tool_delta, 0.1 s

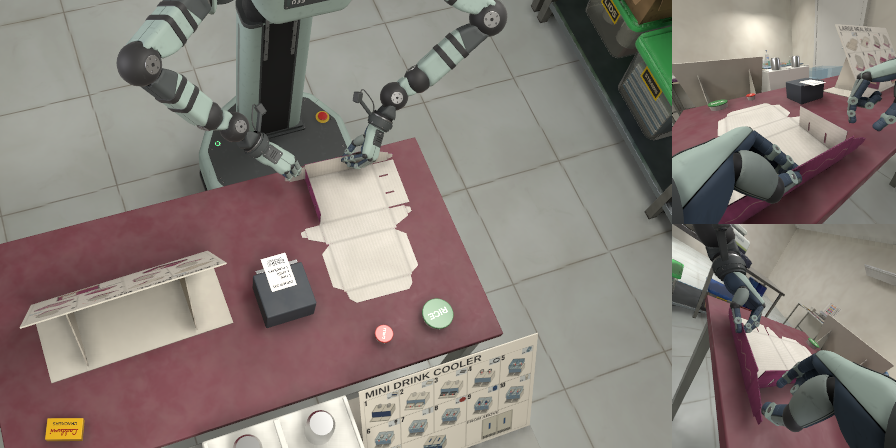R 82 1810 1023, 31 95 9, 82 -21 -53, 14, tips 13 21 104, 13 58 106, 5 37 62, -8 34 56. L 222 1828 1069, -67 72 -15, -20 2 98, 0, tips 13 -29 103, 17 -37 104, 3 -39 103, -11 -39 103. Base. Camera 1876, 10 90 44, 99 -11 0

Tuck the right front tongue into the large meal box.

R499498501500499492501t500500500i500500500m500499500r500500500 L498502503499500499500t503469484i497522485m501508495r501503499 B500500500
